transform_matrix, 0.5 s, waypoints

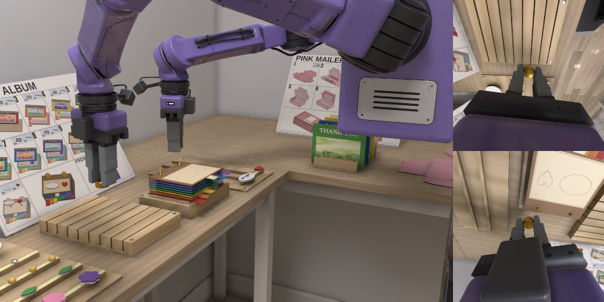R 552 -114 83, 0 0 -100, -27 96 0, 23. L 535 207 102, 0 0 -100, -97 23 0, 23. Base. Camera -8 974 400, 35 -90 -26, -93 -37 1
right matrix: -0.963 -0.268 0.004 0.552 -0.268 0.963 0.000 -0.114 -0.004 -0.001 -1.000 0.083; gripper: 0.023
left matrix: -0.234 -0.972 -0.001 0.535 -0.972 0.234 -0.005 0.207 0.005 0.000 -1.000 0.102; gripper: 0.023
base: 0.000 0.000 0.000

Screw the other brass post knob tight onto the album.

right matrix: -0.584 -0.812 0.000 0.516 -0.812 0.584 0.001 -0.116 -0.001 0.000 -1.000 0.075; gripper: 0.000
left matrix: -0.234 -0.972 -0.001 0.536 -0.972 0.234 -0.004 0.207 0.005 0.000 -1.000 0.102; gripper: 0.000
